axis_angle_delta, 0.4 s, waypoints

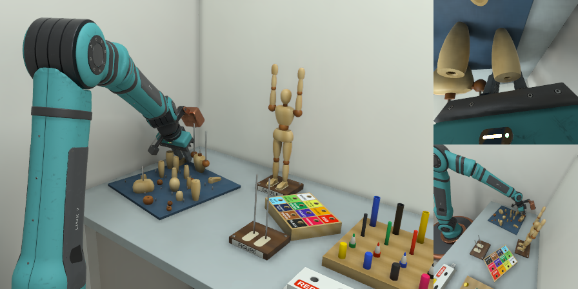R 763 348 27, 53 10 -84, -19 98 0, 26. Camera -200 -627 577, 71 61 -34, 66 -75 2

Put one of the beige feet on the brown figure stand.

position: 0.0 0.1 0.5; gripper: 0.0
